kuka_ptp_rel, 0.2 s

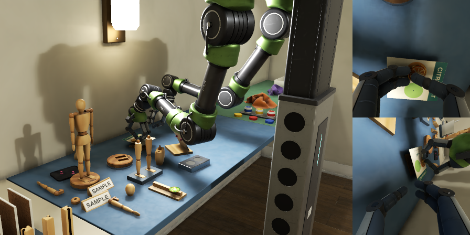R joints 2 25 75 16 -104 -81, 615 -95 74, 4 82 -57, 16 56 82, 14, tips 0 -16 146, 12 15 147, -12 15 147. L joints -22 13 94 -18 -70 -153, 580 58 43, 0 0 -100, 100 8 0, 1, tips 0 8 128, 12 -10 130, -12 -9 131. Torso joints 624. Base. Camera -389 1140 594, 55 -78 -29, -81 -58 3

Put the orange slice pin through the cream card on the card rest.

R: GRIP(13.8)
L: PTP_REL {A1 -0.02, A2 0.02, A3 0.37, A4 0.03, A5 -0.37, A6 -0.11}
L: GRIP(35.8)
L: SET_thumb({thumb_x 0.0, thumb_y 12.6, thumb_z -0.2})
L: SET_index({index_x 0.0, index_y -11.9, index_z -0.7})
L: SET_middle({middle_x 0.0, middle_y -8.9, middle_z 0.1})
